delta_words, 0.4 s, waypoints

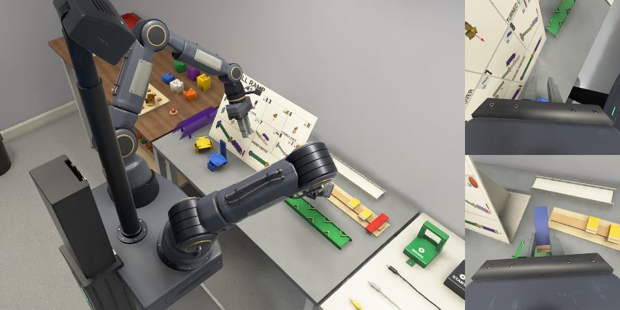R 281 1122 980, 21 75 62, 91 9 -41, 27. L 44 1036 1162, 27 88 -39, -43 -25 -87, 21. Base. Camera 2015, -1 70 71, 100 1 0

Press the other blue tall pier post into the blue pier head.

R left 80 up 30 away 30 tipaway 21 ccw 18 tipright 3 close 27 L right 78 up 38 near 26 tipnear 12 ccw 21 tipleft 5 B500500500
